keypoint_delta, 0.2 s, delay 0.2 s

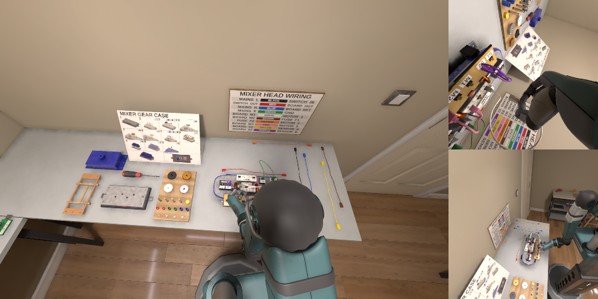R 81 726 253, 44 41 80, -87 -1 48, 0, tips 18 40 108, 19 51 108, 6 45 62. Base. Head 82 58. Camera 931, 0 85 53, 100 0 0

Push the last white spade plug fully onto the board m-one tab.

R507530488508482503500485507t505527477i506476478m500500500
